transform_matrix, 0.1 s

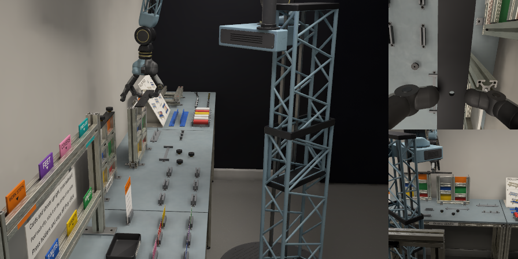R 482 388 1132, 2 3 -100, 72 69 3, 30, tips 0 -29 158, 30 95 177, 0 24 161, -30 106 171. Base. Camera -1246 1716 1621, 70 -66 -28, -69 -73 1
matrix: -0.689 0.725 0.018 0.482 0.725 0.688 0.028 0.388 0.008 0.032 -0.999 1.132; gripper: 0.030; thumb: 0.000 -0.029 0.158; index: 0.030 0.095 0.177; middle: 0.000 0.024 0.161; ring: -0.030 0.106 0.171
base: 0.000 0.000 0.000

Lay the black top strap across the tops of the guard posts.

matrix: -0.687 0.726 0.017 0.529 0.726 0.687 0.025 0.346 0.007 0.030 -1.000 1.125; gripper: 0.015; thumb: 0.000 -0.024 0.156; middle: 0.000 0.016 0.157; ring: -0.030 0.108 0.170
